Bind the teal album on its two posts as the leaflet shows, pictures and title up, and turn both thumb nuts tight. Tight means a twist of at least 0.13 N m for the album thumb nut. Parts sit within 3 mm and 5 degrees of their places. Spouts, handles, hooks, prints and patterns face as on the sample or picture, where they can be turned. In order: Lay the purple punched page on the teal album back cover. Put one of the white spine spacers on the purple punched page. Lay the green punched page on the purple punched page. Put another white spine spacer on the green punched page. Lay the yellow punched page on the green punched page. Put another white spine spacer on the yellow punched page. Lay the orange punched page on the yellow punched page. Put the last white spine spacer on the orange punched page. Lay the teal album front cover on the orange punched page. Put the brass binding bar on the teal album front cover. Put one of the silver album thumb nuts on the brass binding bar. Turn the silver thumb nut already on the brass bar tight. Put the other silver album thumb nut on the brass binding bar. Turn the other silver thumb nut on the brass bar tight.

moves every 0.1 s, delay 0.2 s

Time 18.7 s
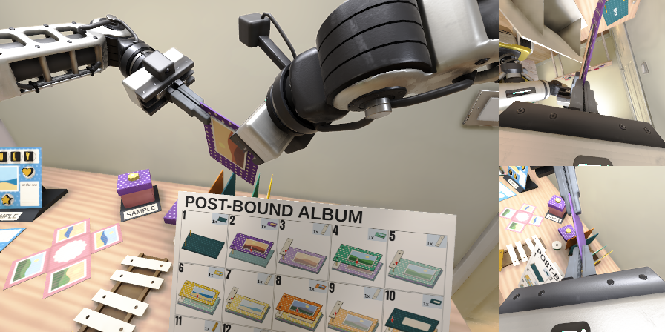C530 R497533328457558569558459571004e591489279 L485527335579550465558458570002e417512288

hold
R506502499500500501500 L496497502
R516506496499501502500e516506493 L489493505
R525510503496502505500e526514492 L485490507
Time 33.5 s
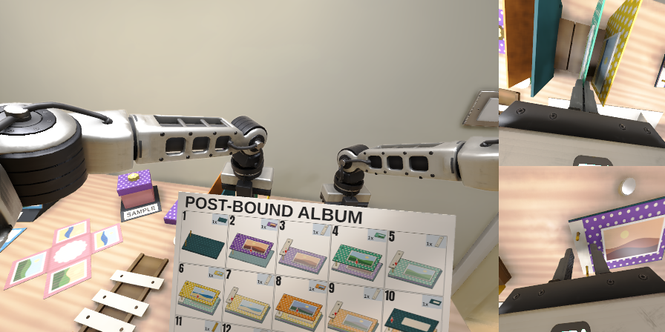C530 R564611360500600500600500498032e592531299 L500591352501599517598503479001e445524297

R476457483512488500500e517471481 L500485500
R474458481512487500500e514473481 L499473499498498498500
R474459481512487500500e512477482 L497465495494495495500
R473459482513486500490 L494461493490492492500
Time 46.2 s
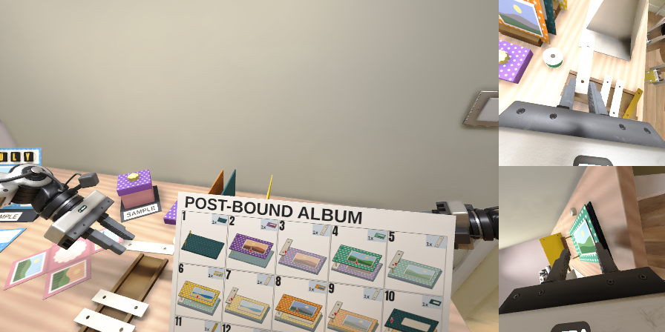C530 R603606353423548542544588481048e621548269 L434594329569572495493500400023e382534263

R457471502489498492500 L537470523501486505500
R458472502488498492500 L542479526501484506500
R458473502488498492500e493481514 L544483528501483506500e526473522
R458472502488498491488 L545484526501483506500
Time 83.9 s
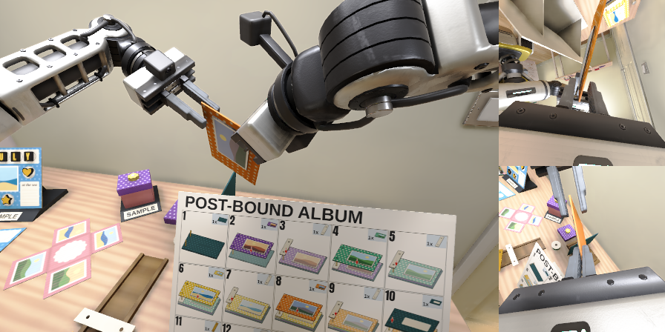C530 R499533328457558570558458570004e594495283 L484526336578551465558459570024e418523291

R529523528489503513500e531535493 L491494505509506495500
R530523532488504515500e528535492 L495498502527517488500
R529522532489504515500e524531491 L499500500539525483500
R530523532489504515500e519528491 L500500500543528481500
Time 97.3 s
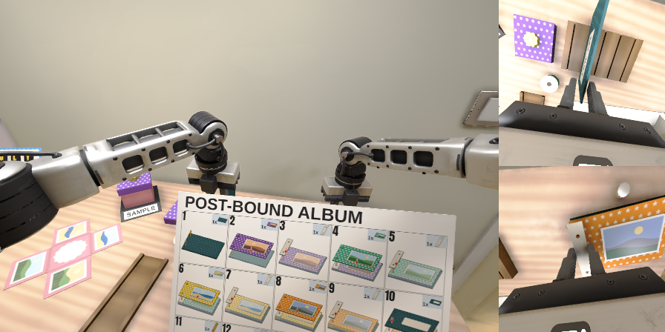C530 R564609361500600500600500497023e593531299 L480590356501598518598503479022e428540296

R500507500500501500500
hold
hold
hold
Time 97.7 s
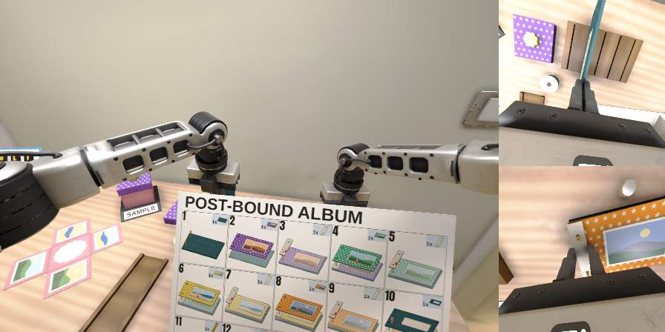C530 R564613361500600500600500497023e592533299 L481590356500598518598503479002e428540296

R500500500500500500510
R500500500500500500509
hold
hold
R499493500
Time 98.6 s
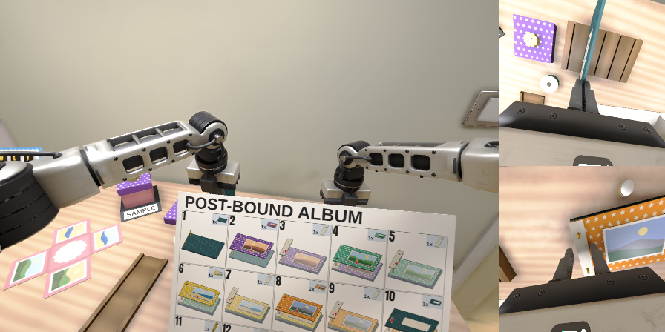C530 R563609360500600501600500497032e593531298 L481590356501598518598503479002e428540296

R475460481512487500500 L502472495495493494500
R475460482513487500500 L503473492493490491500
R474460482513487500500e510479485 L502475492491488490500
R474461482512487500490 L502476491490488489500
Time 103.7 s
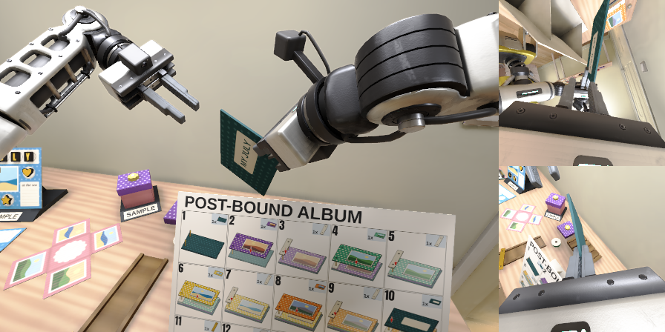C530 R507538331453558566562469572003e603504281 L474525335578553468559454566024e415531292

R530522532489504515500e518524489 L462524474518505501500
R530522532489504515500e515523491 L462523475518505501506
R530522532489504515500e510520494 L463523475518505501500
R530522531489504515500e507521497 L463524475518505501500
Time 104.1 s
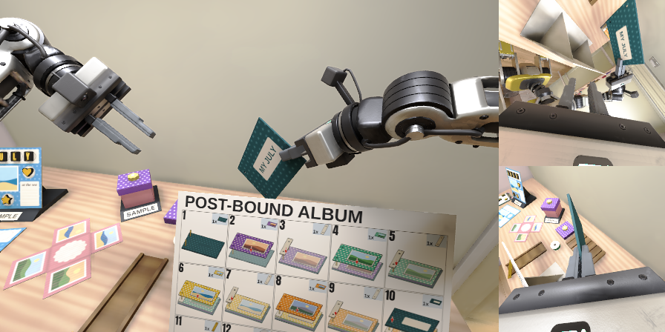C530 R520548345444558559570496571003e614517277 L457535325576562479563439548024e396541279

R530522532489504514500 L462524475518505500500
R530522532489504514500 L462523476518504500500
R530521532489504515500 L463522476517504501500
R531521527489504515500 L470518479514504501500
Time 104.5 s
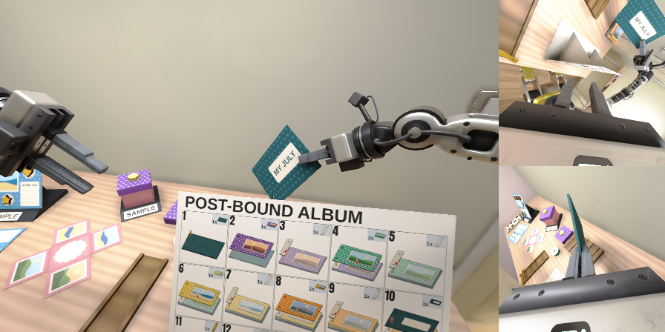C530 R533558359435554553572524565003e617527276 L440546314574567492566429525030e381548260

R531521518490504515500 L479513486510503501500
R532521507490504515500 L488507493506502500500
R534521495489504514500 L495502497
R534521488489504514500
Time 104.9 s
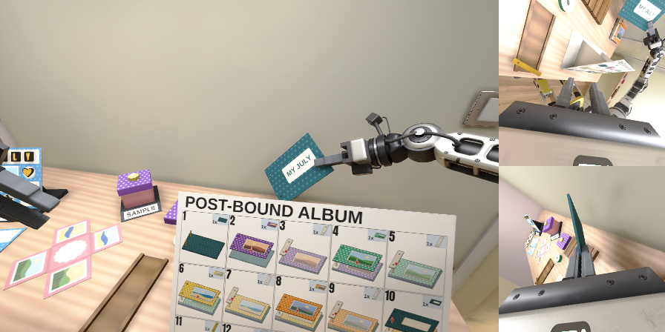C530 R546568370426547549567550555003e617537278 L427554305573568503568427506030e373547240

R534521485489504515500
R534521485489504515500
R535520485488504515500
R535520486488503515500
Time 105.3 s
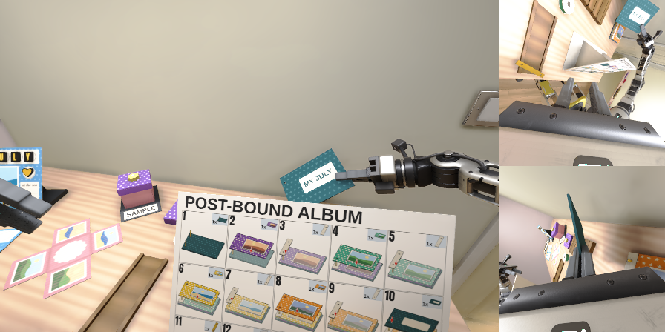C530 R561577366420537547557571541003e620544271 L426554304574568503568426504030e373547238

R535521486489503515500
R535522486489504515500
R535523486489504514500
R534525486489504514500
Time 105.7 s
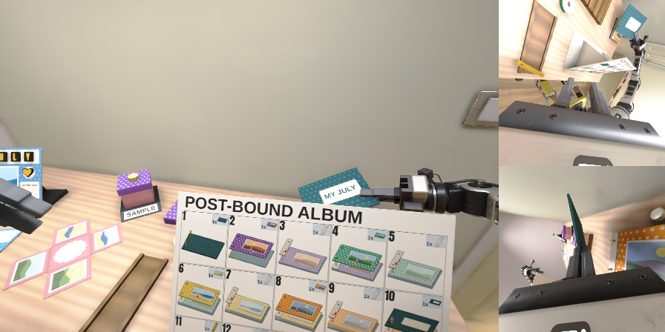C530 R577586360415526545540588524003e622548267 L426554304574568503568426504030e373547238

R533526486489504514500
R528523488491503512500
R520517492494502508500
R511510496496501505500
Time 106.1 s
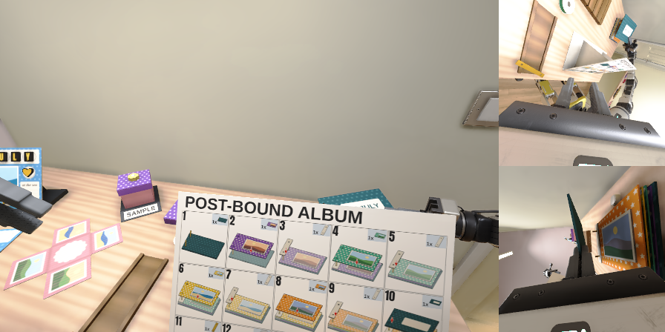C530 R592597354413515547521598507003e620555267 L426554304574568503568426504030e373547238

hold
hold
R500500500
hold
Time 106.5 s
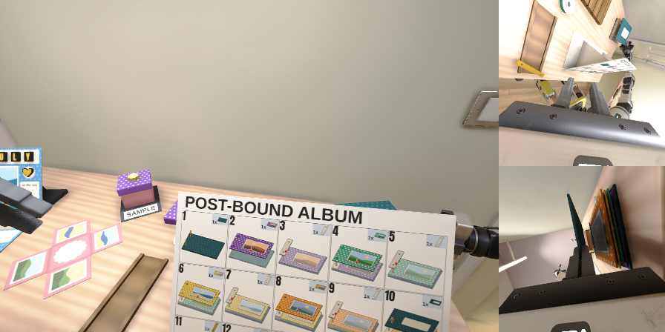C530 R598602351413511548512599500003e618560269 L426554304573568503568426504030e373547238

R501501500
R501504500500500499500
R501507500
R500508500
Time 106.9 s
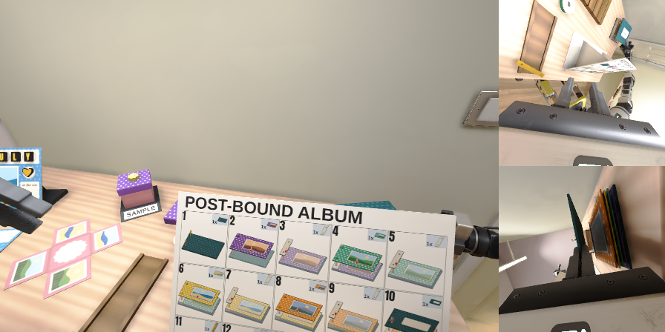C530 R598602351413511548513599500003e617560269 L426554304573568503568426504030e373547238

R500507501
R500505502499500499500
R500501501498500498500
R499499499
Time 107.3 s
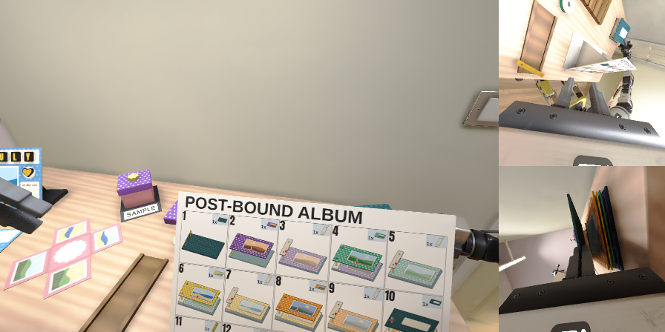C530 R598605351413512548513599500003e616562271 L426554304573568503568426504030e373547238

R499499499499500499500
R500500500499500499500
R500500501
hold
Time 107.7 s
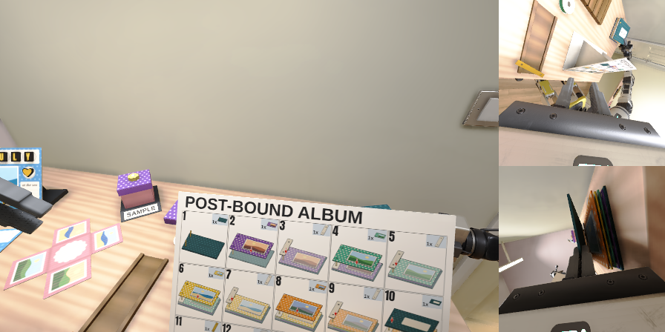C530 R598605351413515548515599498003e617561270 L426554304573568503568426504030e373547238

hold
R500500500500500500528
hold
hold
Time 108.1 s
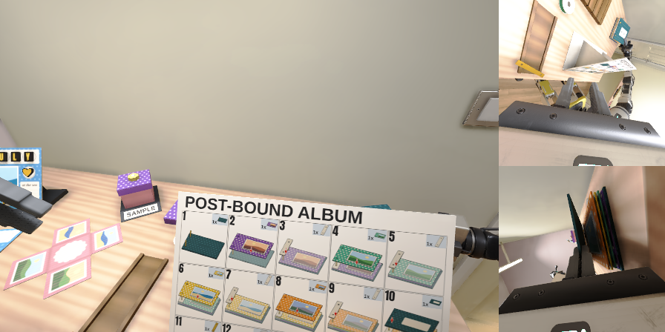C530 R598605352413515548516599497003e616561270 L426554304573568503568426504030e373547238

hold
R500500500499500499500e501495502
R499501501496500493500
R502500502493501486500
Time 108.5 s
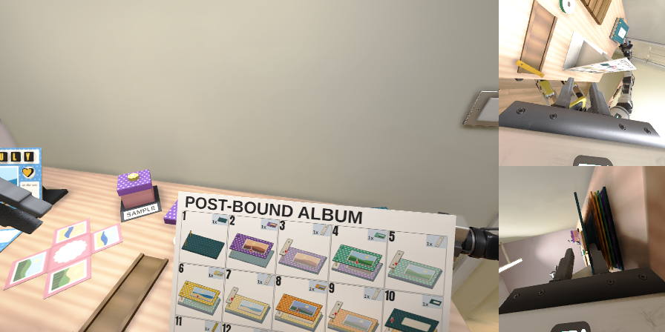C530 R598605352413515548516599497031e616561270 L426554304573568503568426504030e373547238

R516501501491501483500
R529499500491501484500
R519490500495501490500
R498479498498500496500
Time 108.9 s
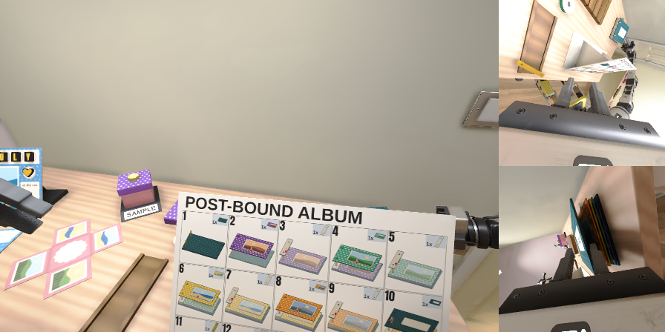C530 R602606352419537545535593487031e620553269 L426555304574568503568426504030e373547238

R480469496
R470462494
R466460494
R468463494
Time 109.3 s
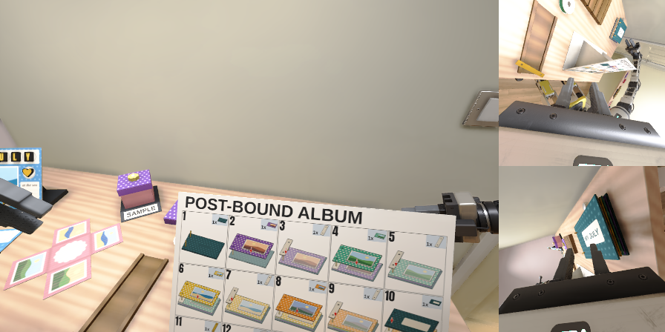C530 R600596351422544544541590483031e624546263 L426555304573568503568426504030e373547238

R476473495
R484482497
R492492498
R498498499
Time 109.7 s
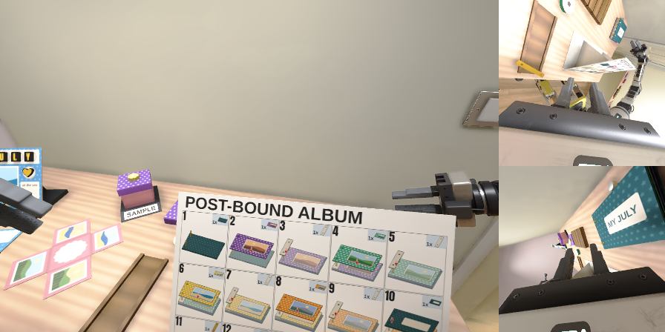C530 R588582349422544545541590483031e627540255 L426555304574568503568426504030e373547238

R500500500
hold
B500500501
B498500508
B494500521
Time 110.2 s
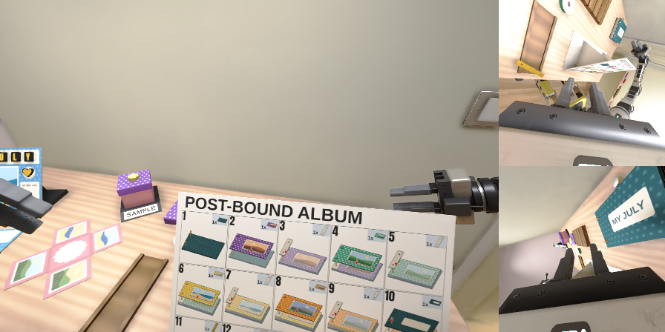C530 R587580348422544544541590483031e628540254 L426555304574568503568426504030e373547238

L499500499 B490500536
R499499500 B486499549
B483499559
R499500500 L500500499 B481499567
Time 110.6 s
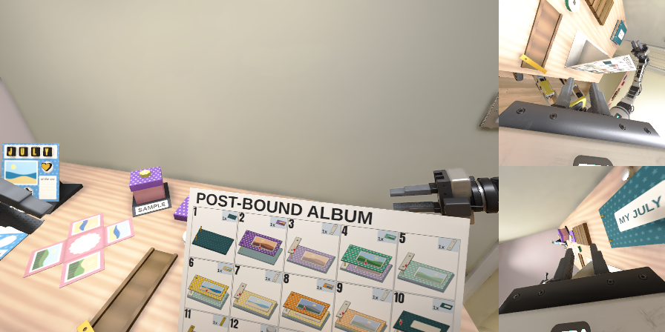C530 R587580348422543544540590483031e628540254 L426555304573568503568426504030e373547238

R499500500 B480499571
B480499572
L500500500 B481499569
B483499563
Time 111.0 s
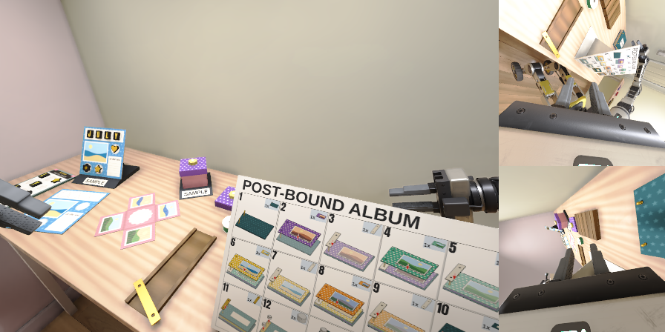C530 R586580349422543544541590483031e628540254 L426555304574568503568426504030e373547238

B485499554
B489499543
R501500500 L501500501 B492499529
R501500500 B496500514
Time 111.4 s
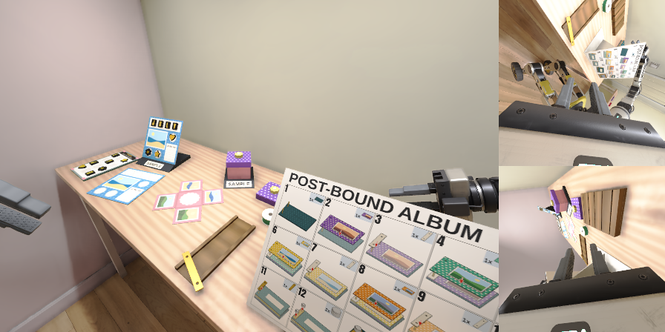C530 R586580349422544544541590483031e628540254 L426555304574568503568426504030e373546238

R502500499 L502500501
hold
hold
hold
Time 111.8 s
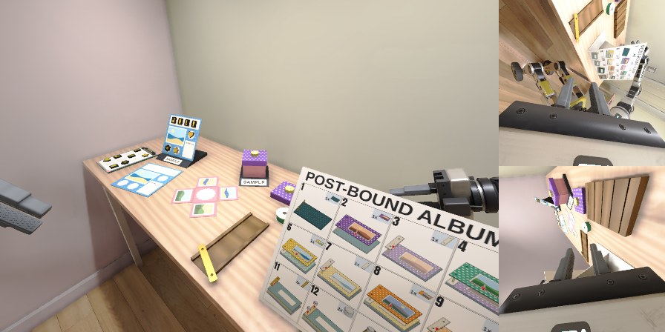C530 R587580348422544544541590483031e628540254 L426555304574568503568426504030e373547238

hold
R492492497499498499496
R482482494498496498500
R473472491497493497500
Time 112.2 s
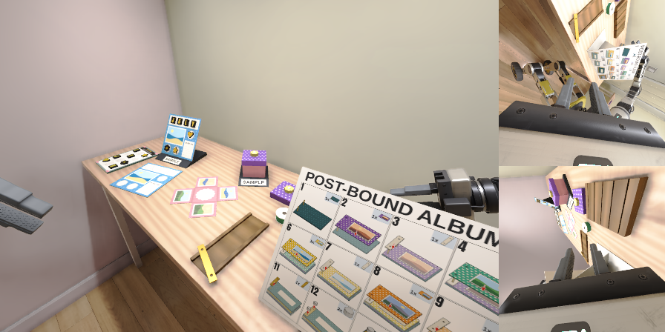C530 R587580348422544544541590483029e628540254 L426555304573568503568426504030e373547238

R467467488495492497500
R465464487495491497500
R465464487495491496500
R465464488495491496500
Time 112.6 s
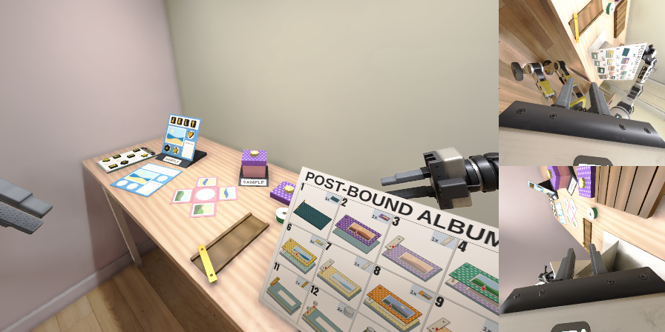C530 R574568344420549533546587483027e628538254 L426555304573568503568426504030e373547238

R464463488495491497500
R464463487495491497500
R464465487495491497500
R462472488496490495500e487486526
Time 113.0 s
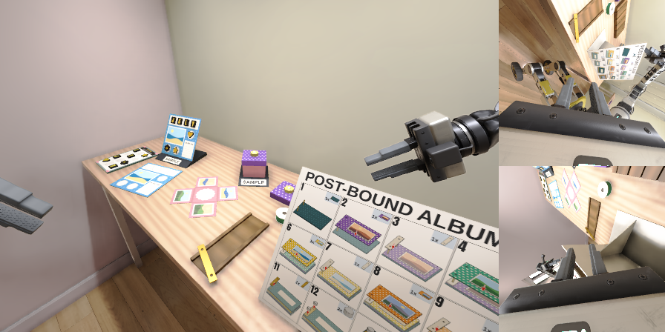C530 R559552338419556519553583483027e626536260 L426555305573568503568426504030e373547238

R459481488496489493500
R455491488497488490500
R452500489497487489500
R452509489497486489500
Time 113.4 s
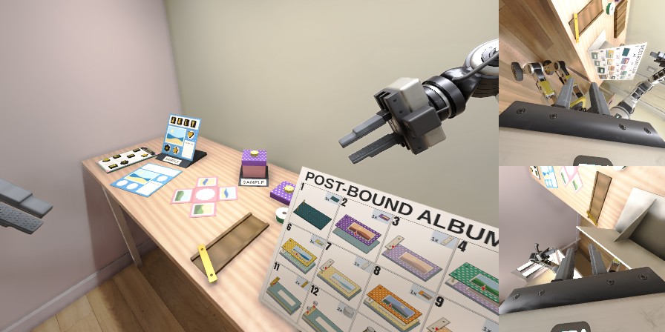C530 R542541333423564503563576487027e620530271 L426555305573568503568426504030e373547238

R454516490498487489500
R457523492499488488500
R459528494500489488500
R461532495502490487500e464493525
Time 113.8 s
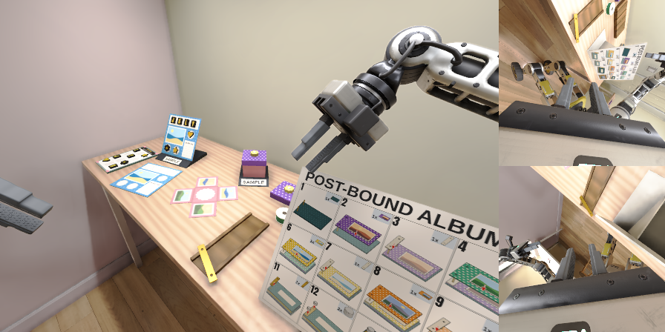C530 R521546328437576486577564499027e608526287 L426555304573568503568426504030e373547238

R462534497504490487500e461493523
R465536498504491488500
R468539498504492489500
R470541500504492489500
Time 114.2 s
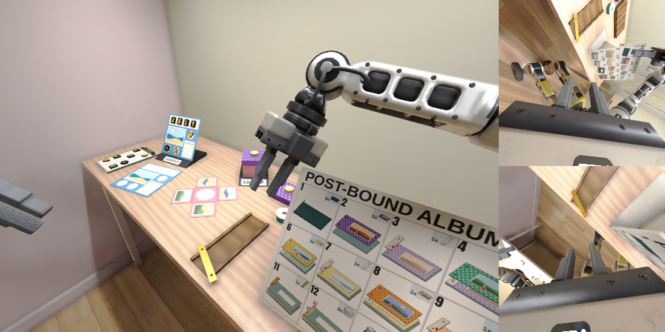C530 R504560326456587480587547514027e591523298 L426555305573568503568426504030e373547238

R471542501505492489500
R473544503507493490500
R476545506508493490500
R477545508508493490500
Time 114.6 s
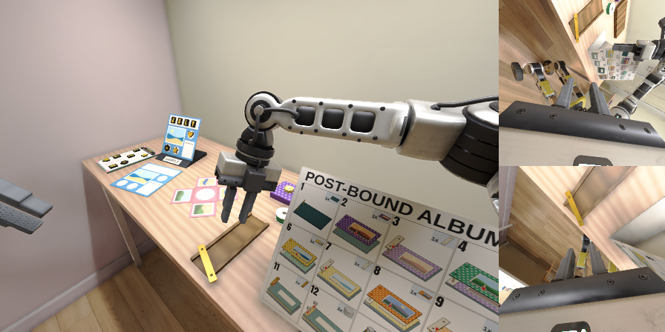C530 R491578326474595482591531527027e573525306 L426555304573568503568426504030e373547238

R476544508509494490500
R476543507509494490500
R478540507508494491500
R484530506506495493500
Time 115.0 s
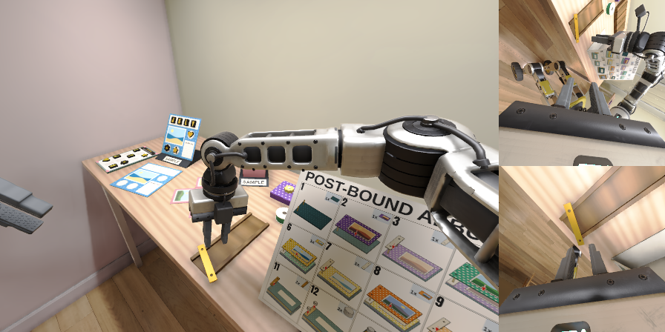C530 R480598330490599492591512539027e555530308 L426555304573568503568427504030e373547238

R490519504505497496500
R495509502503499498500
hold
hold
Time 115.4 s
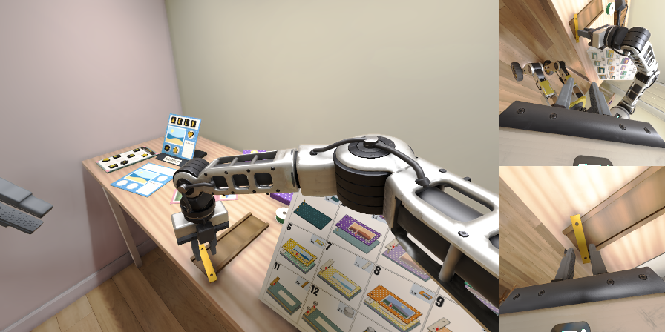C530 R474609332500600500589500545027e540536307 L426555305573568503568426504030e373547238

hold
R500507501
R500515502
R500517501
R500514500
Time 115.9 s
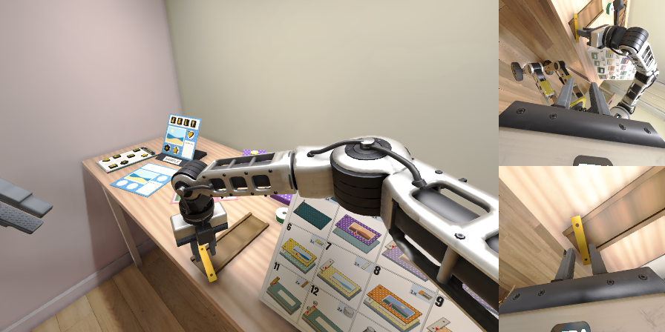C530 R474611332500600500589500545027e539537307 L426555305573568503568426504030e373547238

R500508500
hold
hold
R500500500500500500486
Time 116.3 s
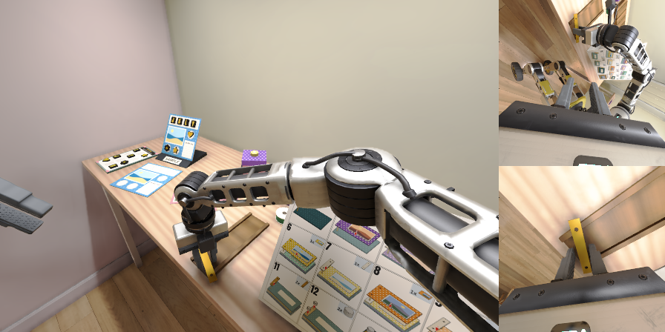C530 R474616332500600500589500545027e538541306 L426555304573568503568426504030e373547238

hold
hold
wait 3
R502492492
R505484483
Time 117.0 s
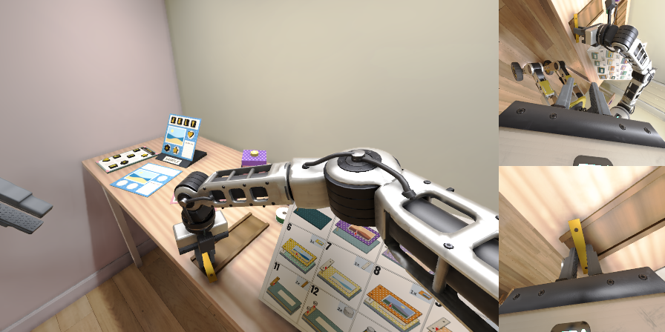C530 R474617332500600500589500545017e538541306 L426555305573568503568426504030e373547238

R509482469
R512485457e519479503
R513486451499500500500e518478501
R513486450e515482500 Le500499499
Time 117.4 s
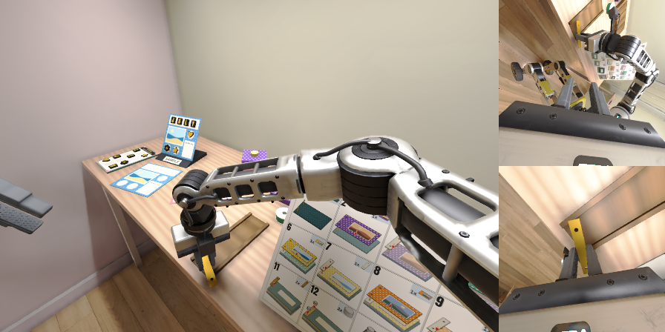C530 R476611325500600501589500545017e543536308 L426555304574568503568426504030e373547238

R513487450
R512487454
R509491465
R506494478
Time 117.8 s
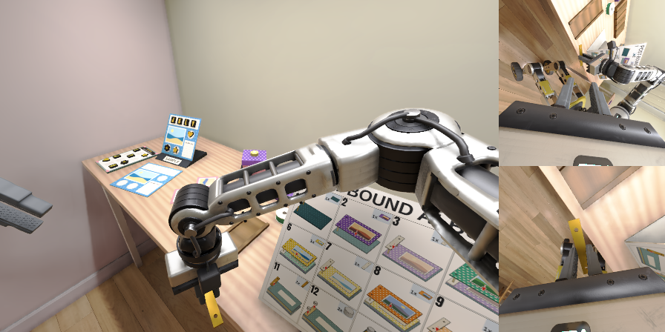C530 R481606303500600500589500545017e550528308 L426555305574568503568426504030e373547238

R503497489
hold
hold
hold
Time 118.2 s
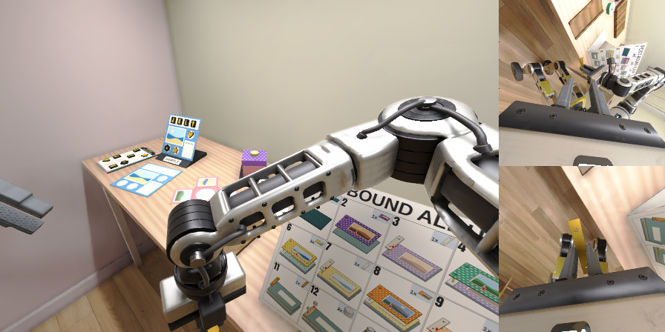C530 R484603293500600500589500545017e551525308 L426555305574568503568426504030e373547238

B499500501
B497500505
B492500512
B488500519
B484500525
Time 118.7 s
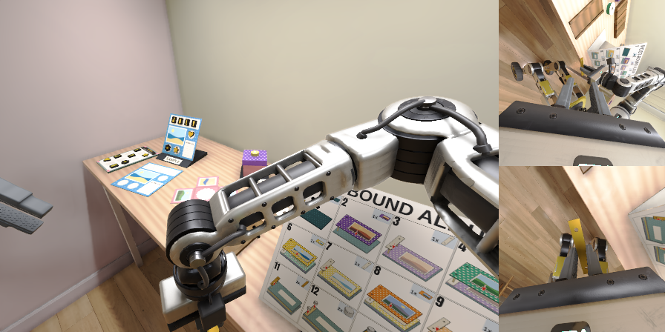C530 R484603292500600500589500545017e551525307 L426555304573568503568426504030e373547238

B480499531
B475499536
B472499542
L499500499 B469499548
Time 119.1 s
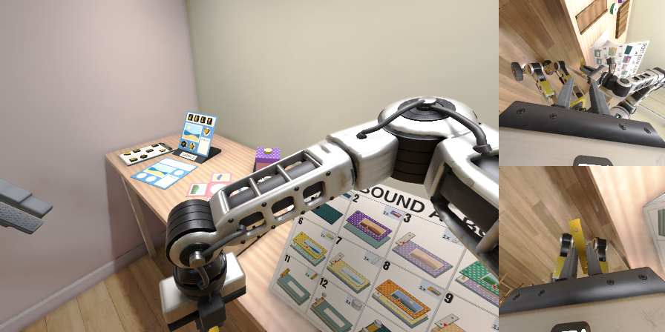C530 R484603292500600499589500545017e551525307 L426555304574568503568426504030e373547238

R499500500 L499500499 B465498553
B462498557
B459498562
B457497566
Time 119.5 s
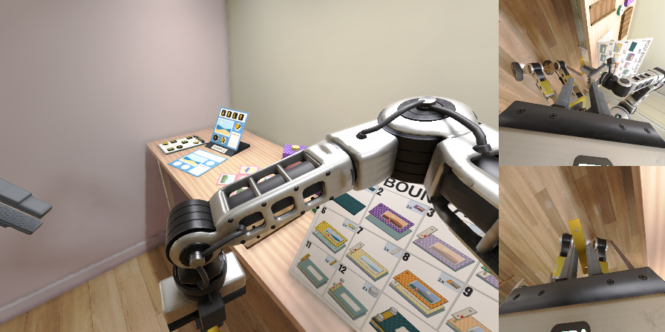C530 R484603292500600500589500545017e551525307 L426555304574568503568426504030e373546237

B454497570
B452497574
L500500499 B450496577
B448496579
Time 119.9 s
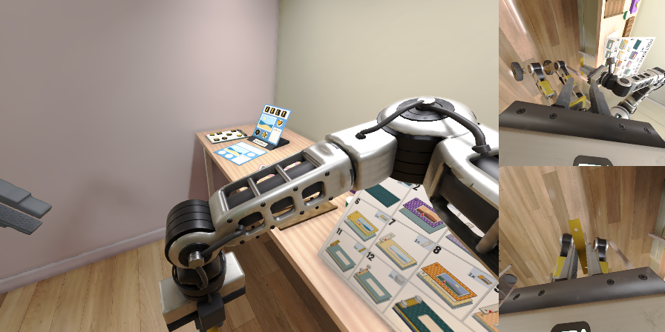C530 R484603292500600500589500545017e551525307 L426555304574568503568426504030e373546237

B447496581
B446496582
L500500500 B445496584
B445496585
